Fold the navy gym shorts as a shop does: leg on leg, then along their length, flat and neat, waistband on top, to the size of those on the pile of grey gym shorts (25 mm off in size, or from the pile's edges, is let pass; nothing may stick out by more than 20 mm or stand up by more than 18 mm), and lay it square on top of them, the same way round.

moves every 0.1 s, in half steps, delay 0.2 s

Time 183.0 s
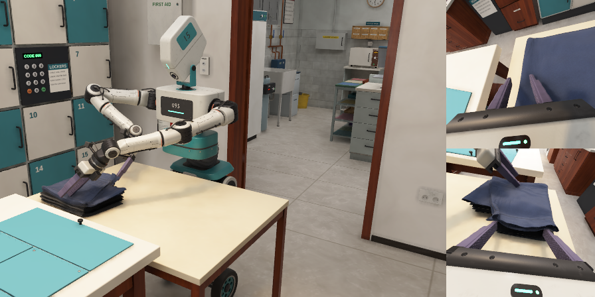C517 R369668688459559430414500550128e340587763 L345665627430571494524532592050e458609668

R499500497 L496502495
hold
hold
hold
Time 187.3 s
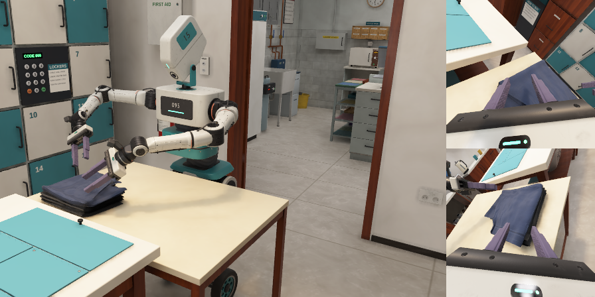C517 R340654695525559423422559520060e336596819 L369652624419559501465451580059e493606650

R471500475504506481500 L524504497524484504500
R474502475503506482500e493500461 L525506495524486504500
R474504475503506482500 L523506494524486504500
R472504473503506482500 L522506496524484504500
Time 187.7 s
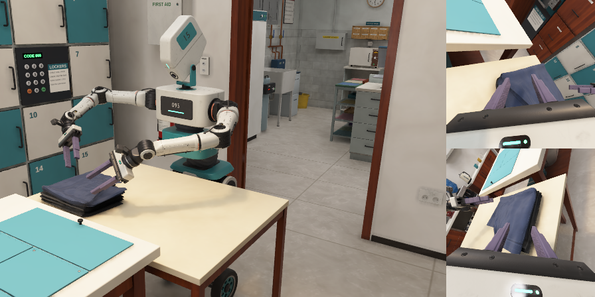C517 R333653690531557424433570525060e334597811 L374653623417556501458437565059e500608649

R473508472504506481500 L524508497524484504500
R473508472504506481500 L524512497524486504500
R474510470504506481500 L523512494524486504500
R474512470503506482500 L522510496524486504500
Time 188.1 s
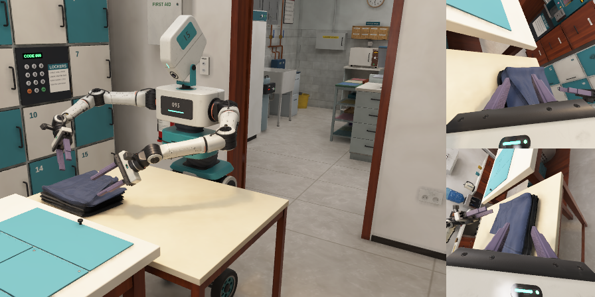C517 R328654685535554423443577528060e332598802 L379654622415553502455426550059e506609649

R476512468503506482500 L522512496524486504500
R476514468505508482500 L522514496525488505500
R477516467505508482500 L522516496525488505500
R477514470503506482500 L522514496522488503500
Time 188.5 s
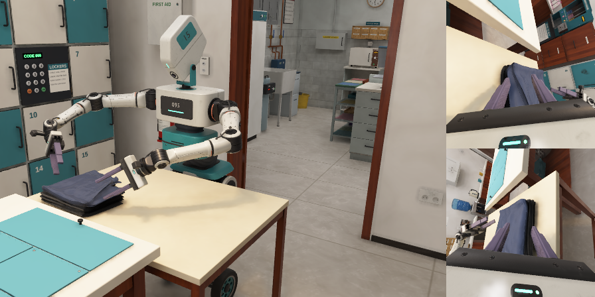C517 R321657677540550423458585533060e332602790 L384657621413550501453416527059e511612650

R486510481 L513508499513492502500
R496504495501502498500
R500500500500502500500
hold
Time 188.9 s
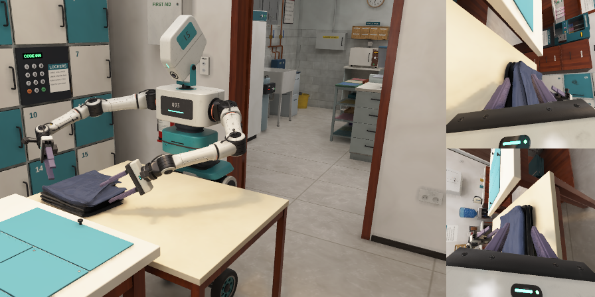C517 R317660671543547423470588536060e334607779 L389659620412547502454412510059e515615651

R498498499500500500491 L498500499501500498492
R501492491500502500500 L486494500
R506486480501504498482 L473486501502498501483
R510484475501504498500 L466484500502496501500
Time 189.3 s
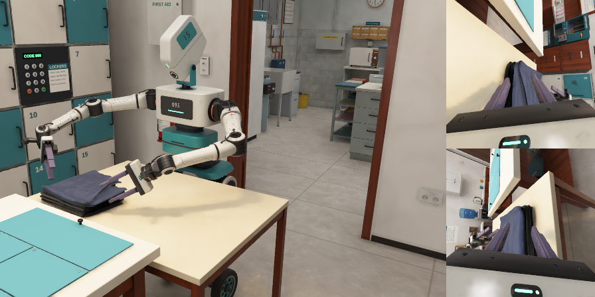C517 R317659671543547423470588537060e334607779 L388659620412547502453412509059e515615651

R512486472501504498473 L463484501503496499474e467480494
R514490469502506497500 L459488503503498499500e463482497
R517492465502506497492 L457492502503498499491
R522496457501504498500 L452496506503496499500
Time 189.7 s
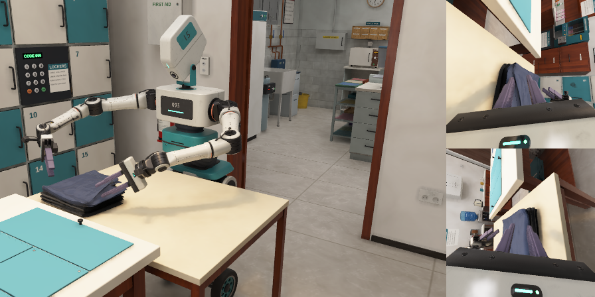C517 R319656666541547422472588538033e334605777 L382656621412547501453412507033e509612650

R525500449501506498491e508492467 L448500508503496499491
R531502441501506496500 L442502511504496501500
R536500435501506496500 L439502511504496501500
R537502433501506498500 L438502513503496499500
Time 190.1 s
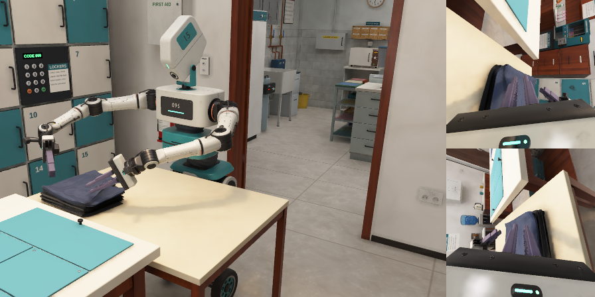C517 R324655657539547421476588541016e336604772 L371655622412547500453412504015e499611650

R537502436501506498500 L440504512
R533502445 L450504509502498501500
R526504455501504498500 L461506507
R519506469 L475508505500498500500
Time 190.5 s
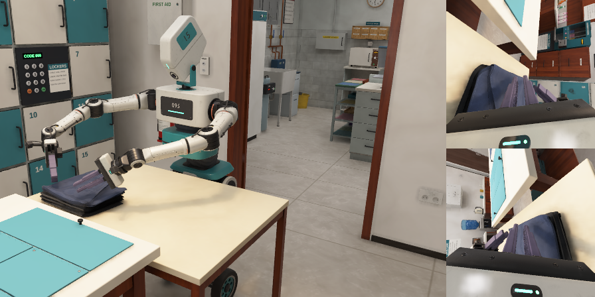C517 R332656642537547420480588542016e340604761 L358656624412547500453412501015e485611653

R513510482 L483508503500498500500
R508514488 L490514500
R507520490 L493520500
R506526492 L496524499
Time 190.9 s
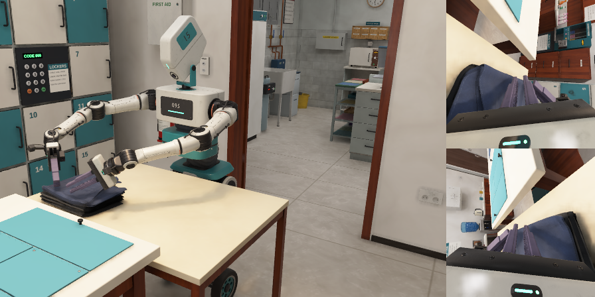C517 R336657635536547419481588543016e343606755 L352657625412547499453412500015e479613656

R505528493 L496528502
R502530497 L497528501
R501528498 L498526499
R500518500 L498516499
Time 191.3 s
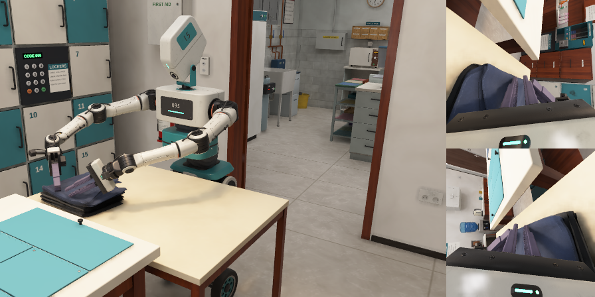C517 R338662633536547419481588543016e346609752 L350663626412547499453412499015e476616658

hold
L500502500
hold
hold
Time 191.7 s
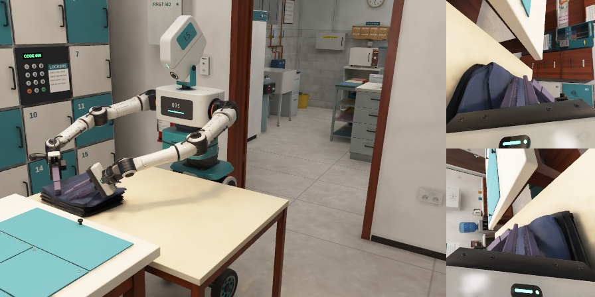C517 R338666633536547419481588543016e347612751 L350666626412547499453412500015e475619659

hold
R500502500 L502502501
R499504502 L503502499
R498504503 L504504498
R497504505 L506504499
R494504505 L507504497
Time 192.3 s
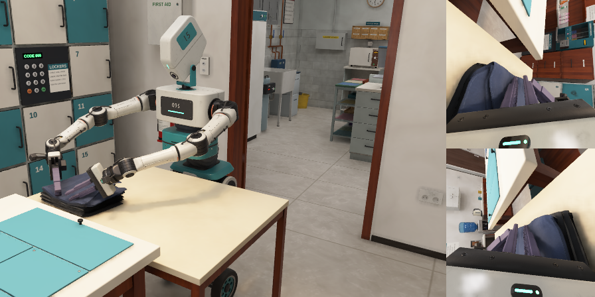C517 R338666633536547419481588543016e347612751 L350666626412547499453412500015e476619659

R491504506 L509504494
R487504508500502500500 L512504494
R483502510 L516502491
R481502514500504500500 L518502488
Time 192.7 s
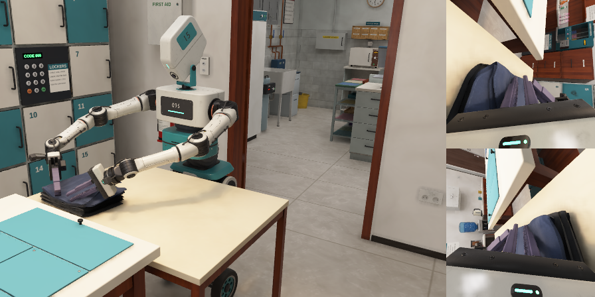C517 R337667634536547419481588543016e347613752 L351667625412547499453411500015e477619658

R479502512 L519502486
R476502513502504501500 L521502488
R476502513502504501500 L522504486
R476502513500504500500 L521504488
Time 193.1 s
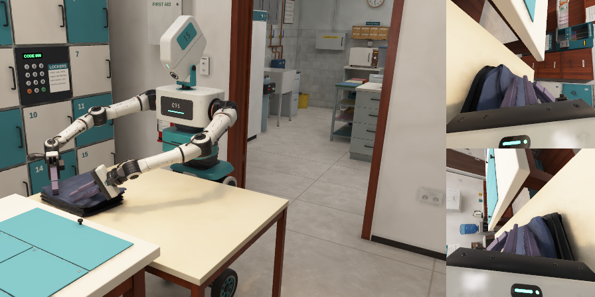C517 R333667637534546418482589543016e345613754 L355667623411546499454411499015e480620657

R479502512500504500500 L519504486
R479502512 L519504486
R481502514502504501500 L518504488
R482504512 L518506488
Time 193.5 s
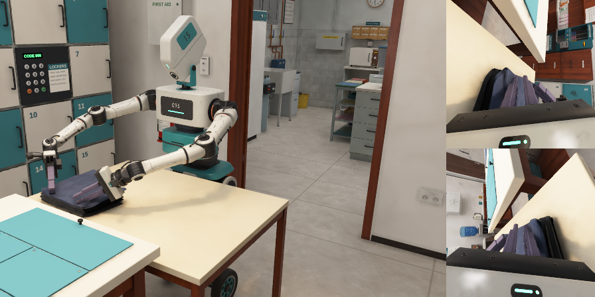C517 R329667639532546417483589543016e344613757 L359667620411546499454411500015e484620656

R483502510500504500500 L517506490
R483504510 L517506490
R485502511 L517506490
R486502510502504501500 L517508490
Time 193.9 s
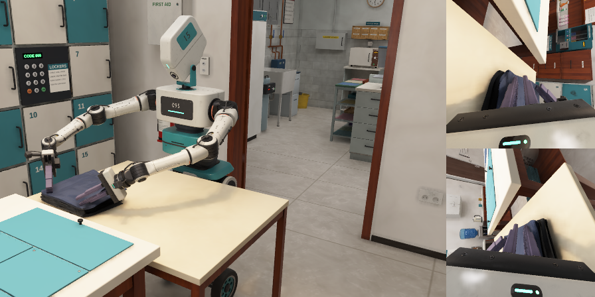C517 R325667642530547417484589544016e342612759 L363668618411546499454411499015e487621655

R486504510 L514508490
R487504508 L513506492
R490504508500502500500 L513506492
R495502504 L509506494
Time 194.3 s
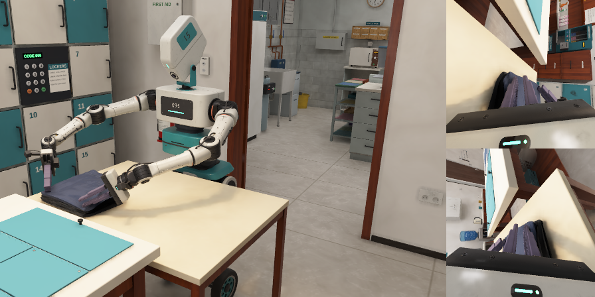C517 R322667644528547416485588544016e341612762 L366668616411546499454411500015e489621654

hold
hold
R495480507 L500490500
R494458513 L501472503
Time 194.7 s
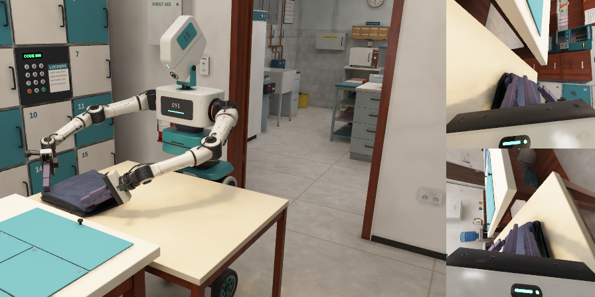C517 R321667645527546416486589544016e341612763 L368668615411546499454411499015e490621654

R493450517e483456527 L499462504
R498456520e483462527 L497462505500498500500
R499470526 L497468505
R499484533 L495472507
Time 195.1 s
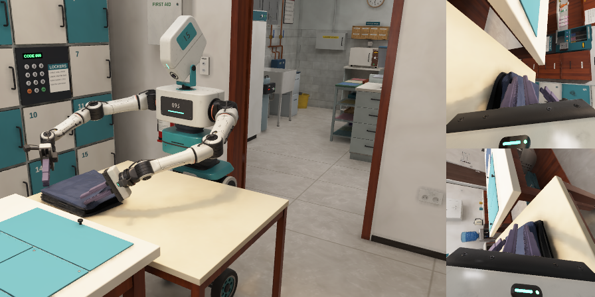C517 R320662647527547416486588544016e338607767 L368665616412547499453412499015e492618653

R502490543 L494480505500498500500
R505494552 L494488505
R510496563 L489494509500498500500
R511496571502500501500 L482496512500496500500
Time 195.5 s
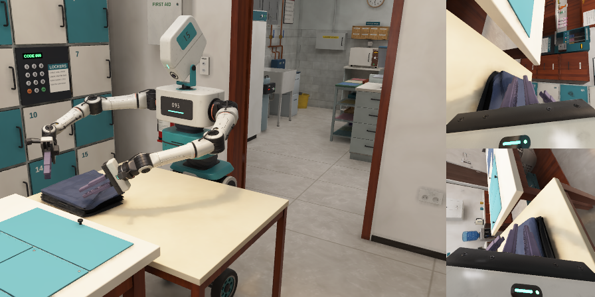C517 R319656655527547416486588545016e334602776 L367658617412547497453412499015e493613652

R517498577 L476498517500496500500
R521498578501500498500 L471498521500496500500
R525500576501500498500 L466500525500494500500
R528500573 L463498525500492500500
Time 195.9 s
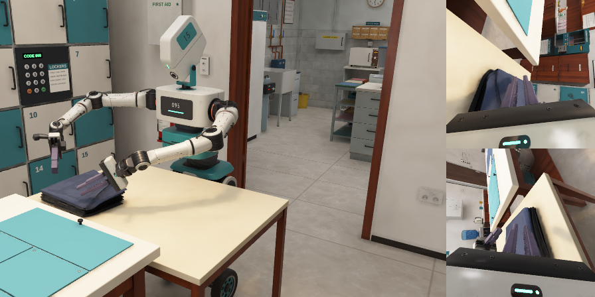C517 R322655670526548416485588545016e332599793 L363657619412547495453412497015e491611652

R532502566502502501500 L461498529500492500500
R537504562503502499493 L459498528500494500500
R544508562503502499500 L457500526500494500500
R544512560502504501500 L462500523500494500500
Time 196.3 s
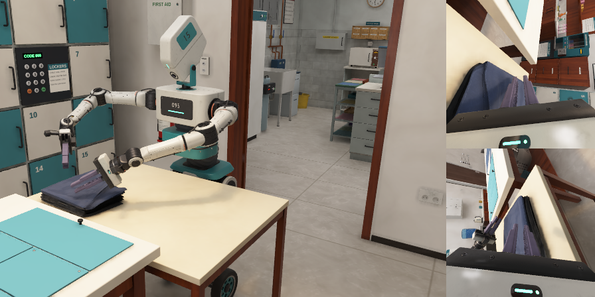C517 R328655686524548416486588546016e334598811 L355657625412547491454412495015e484605653

R530508538 L478498514
Re506510516 L493500503e491494506
R500502500 L499502497e496490502
Le496492502
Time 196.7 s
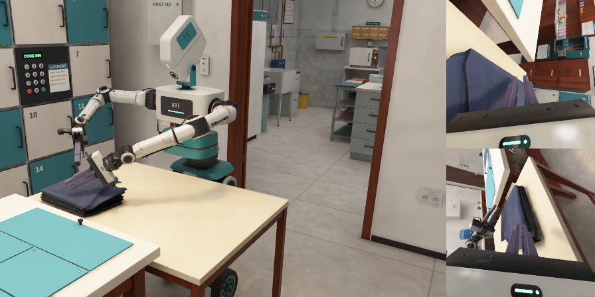C517 R336657698522549416487587547008e337598824 L348656630412546488454411493015e476600656

Re499496497 L499498502498498499500e499496502
hold
L500500500500500500500
hold
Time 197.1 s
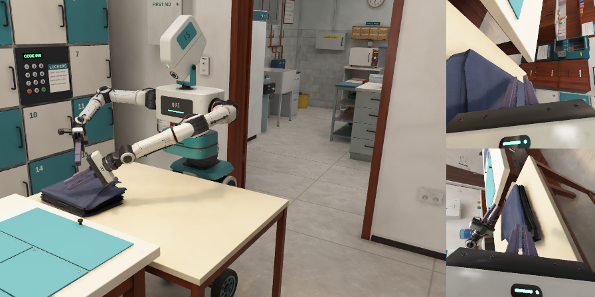C517 R337657698522549416487587548008e337598824 L348656630413547487454412493015e475598656

R500498500
hold
hold
hold
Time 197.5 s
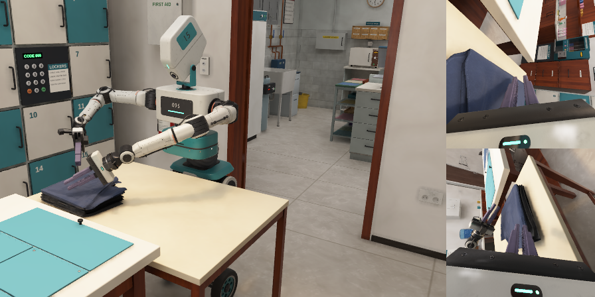C517 R337657698523549416487587548008e337598824 L348656630413547487454412493015e475599656

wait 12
R498500499e512568518
Re526632525 Le498496499
Re555702519
R486498520502508501492e600778504 L495496504
R482528558504520501500e621772543 L483506515501498498500
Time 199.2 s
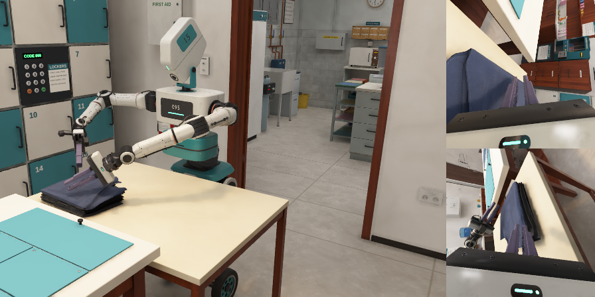C517 R339658697525549417486587547008e338603824 L348657630413547487453412493015e475599656

R460544604506540499500e641734595 L469500520500496500500
R441562641508556498500 L469496520500494500500
R431572656512564501500 L475498515
R431578652514564505500 L482498509500496500500
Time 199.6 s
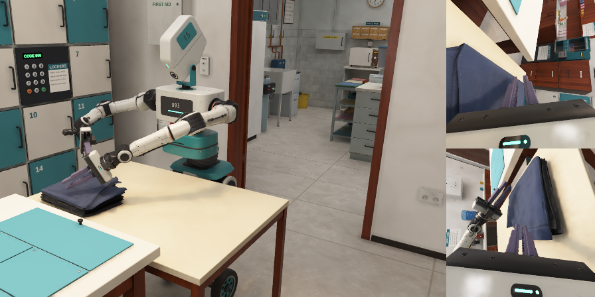C517 R356653690539547421478588541008e339620818 L344656632413547486454412492015e470595658

R442574633515560506500 L487502508
R459562598513552506500 L491500506
R482544553508538506500 L493506503
R510522502503516502500 L492508504
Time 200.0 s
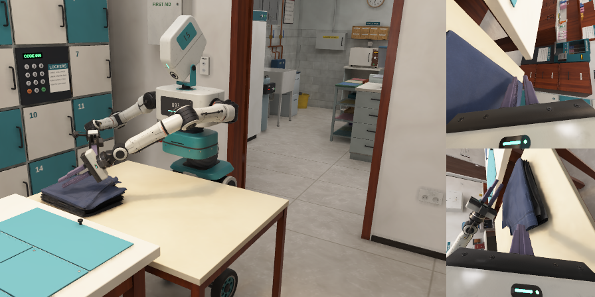C517 R356660700528547416486588545000e354637833 L340656635413547484454412491015e464591663

R521516480501510498500 L492512504500498500500
R523514484500510500500 L495512504
R526514487500510500500 L495510504
R526514484502512501500 L494516501
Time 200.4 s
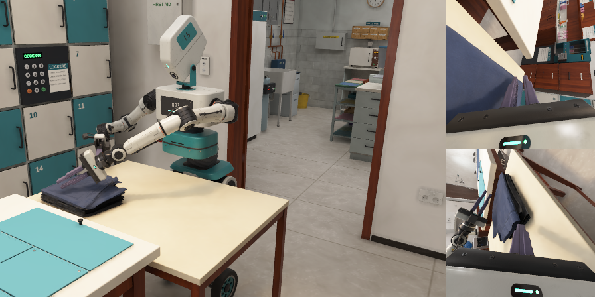C517 R355669708506552415496585552000e364643839 L338658636413547483454412491015e461592664

R526514484502512501500 L494518501
R526514484500512500500 L496518502
R526514484500512500500e539542476 L497516501
R527514482501512498500e541542472 L497518501500498500500
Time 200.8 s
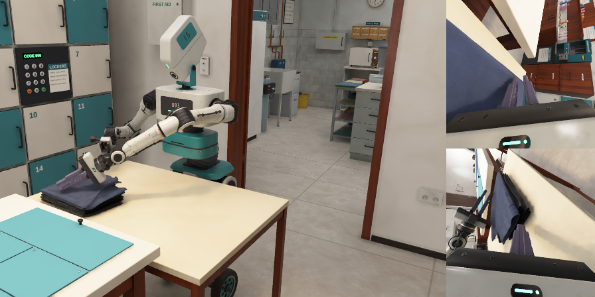C517 R361672705499553415500585553000e371652835 L337661637413547483454412491015e460595665

R527514482500514500500e548542470 L497518501
R530512482500514500500e555540470 L497516501
R526510484500512500500 L500516500
R514504490 L500510500
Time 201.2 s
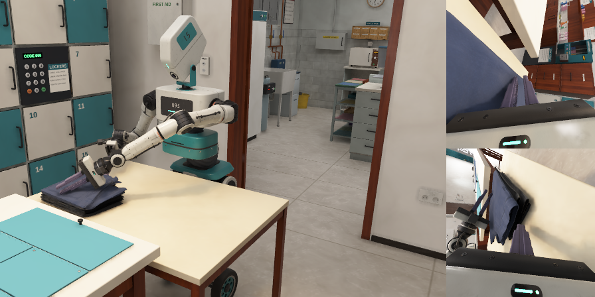C517 R366675701491553416506585553000e381661830 L336665637413547482454412490015e459598666

hold
hold
hold
R496500492
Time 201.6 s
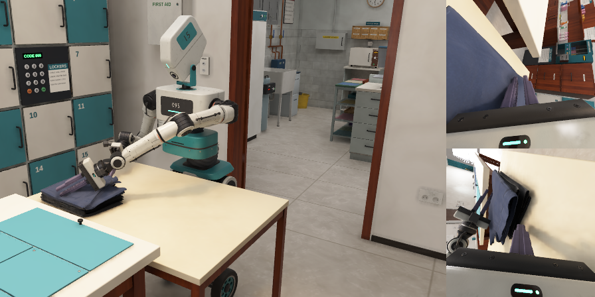C517 R370676699486553416509585552000e388666826 L336667637413547482454412490015e459600667

R494500484 L500502500499500497500
R494502481 L500502500501500496500
R494502484
R495500487 L498502499499500497500
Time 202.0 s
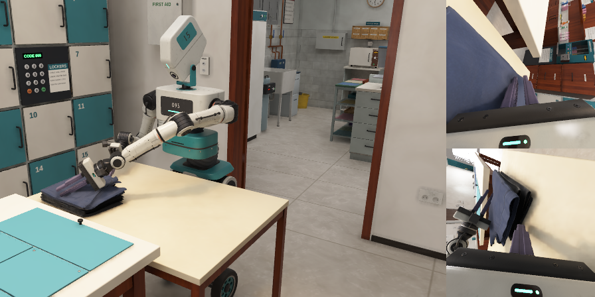C517 R369676697486553416508585552000e387666824 L336667637414548482453412490015e458599667

R495500487 L498502499501500496500
R495500487
R496498488 L500502500501500498500
R497496491497500501500 L500502500499500497500
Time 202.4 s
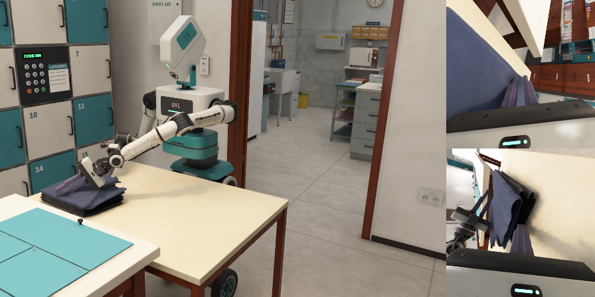C517 R368676694486553416508585552000e386667820 L336667637415550482451413490015e458600667

R497496493 L498502499501500496500
R497494493497500501500
R498492492494500501500 L500502500501500498500
R497492493493500500500 L500502500499500497500
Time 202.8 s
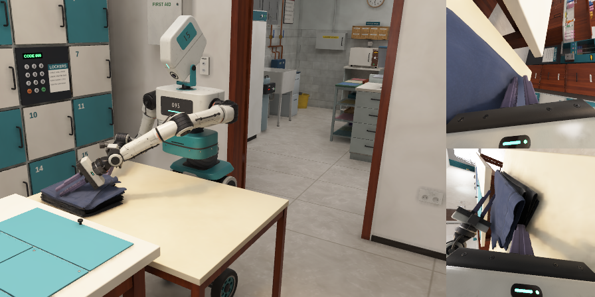C517 R367675692486552415508586551000e386668818 L336667637416552483449414489015e458600667

R498492496494500501510 L500500500501500496500
R498492496494500501509
R499492497494500501514 L498502499501500498500
R499492497494500501500 L498502499501500496500
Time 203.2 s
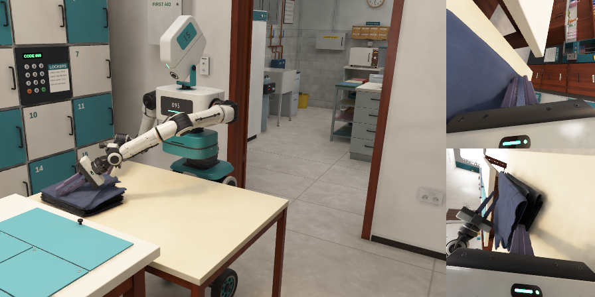C517 R367673690486548413508588547000e386668818 L336667637417554483447416489015e458600667

R499494497494500501510
R498494499 L499500502501500498500
R500494500497500501500 L499502502501500498500
R500494500497500501500 L500502500501500496500
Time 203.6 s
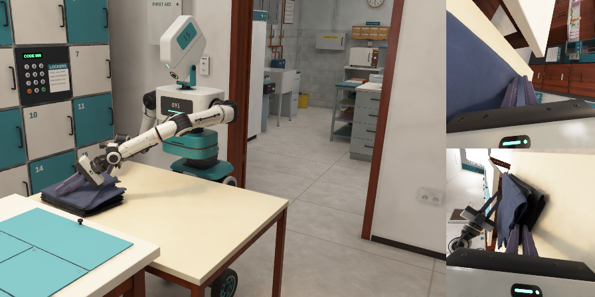C517 R367672690486544411507590544019e387668819 L336667637419555483446417489015e457600668

R500496500497500501500 L500502500
hold
hold
hold
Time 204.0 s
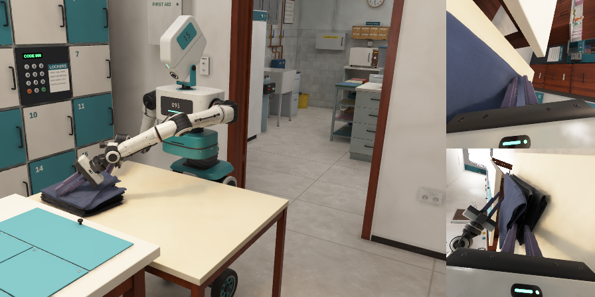C517 R367671690485543411507590542020e388668820 L336667637420557483444418488015e457600668

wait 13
R498500496
R496500492
R495500489
R495500489e488500492
R494502488
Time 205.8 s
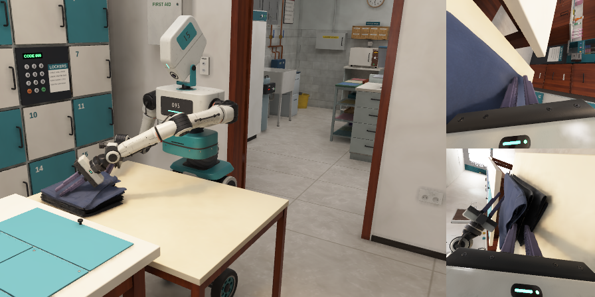C517 R366671689485542411507591542020e387668819 L336667637420557483444418488015e457600668

R492502490
R494500488
R494500488
R494502488
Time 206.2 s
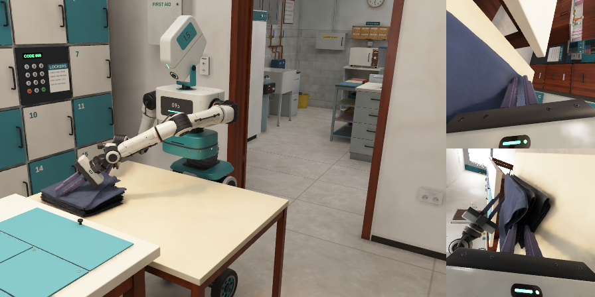C517 R365671686485542411507591542020e386668817 L336667637420557483444418488015e457600668

R494502488
R495500489
R496500492
R496500495
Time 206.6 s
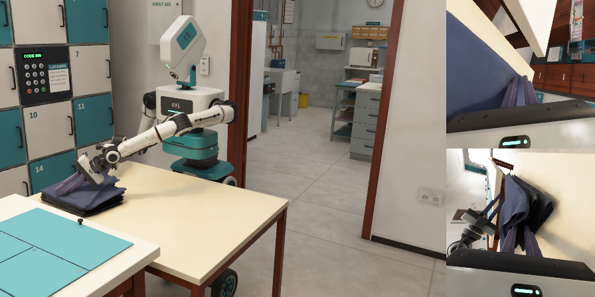C517 R364671684486542411507591542020e385669814 L336667637420557483444418488015e457600668

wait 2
R498502499500500500492
hold
R499500497
R499500497
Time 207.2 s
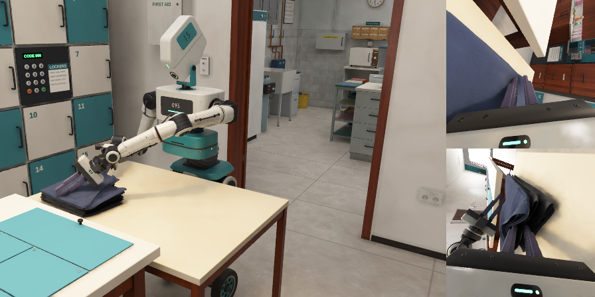C517 R363671683486542411507591542020e384669813 L336667637420557483444418488015e457600668

hold
R500500500500500500494
hold
hold
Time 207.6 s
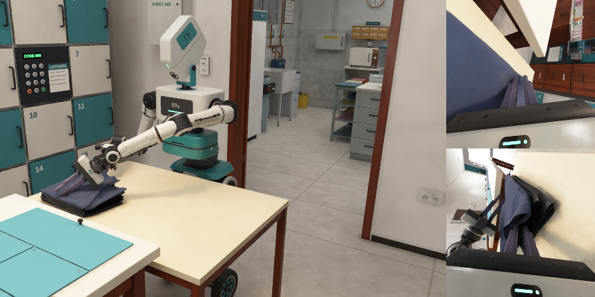C517 R363671683486543411507590542012e384669813 L336667637420557483444418488015e457600668

R499502497
hold
hold
hold
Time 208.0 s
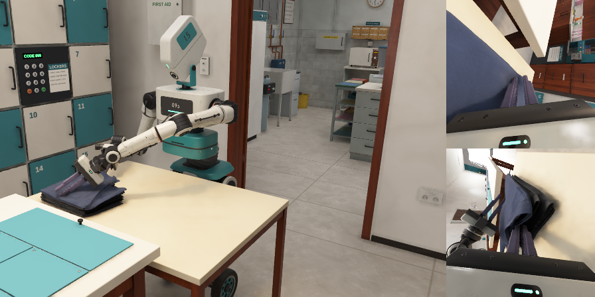C517 R363671683486543411507590542007e384669813 L336667637420557483444418488015e457600668

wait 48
R498500499
hold
hold
hold
R500502500
R503502502
R504502505
R504500505
R504502505
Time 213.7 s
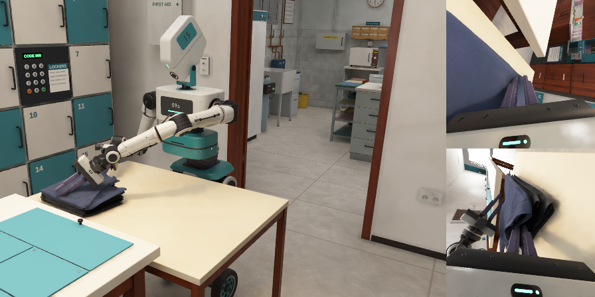C517 R363671683486543411507590542007e384669813 L336667637420557483444418488015e457600668

R503502507
R503502507
R505502506
R505502506503500499500
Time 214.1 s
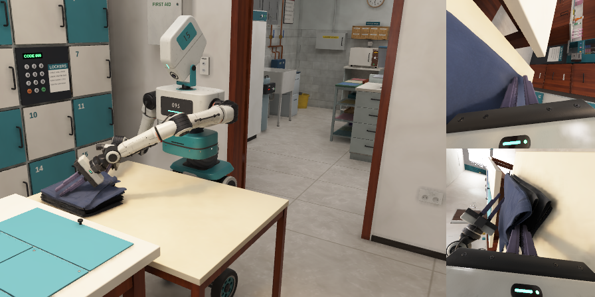C517 R364671685486543411507590542007e385669814 L336667637420557483444418488015e457600668

R504500508
R503500507
R504504505
R504502505
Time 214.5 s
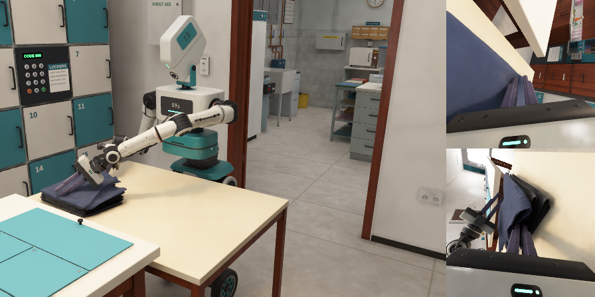C517 R365672686486543411507590543007e386669815 L336667637420557483444418488015e457600668

R504502505
R502502504
hold
hold
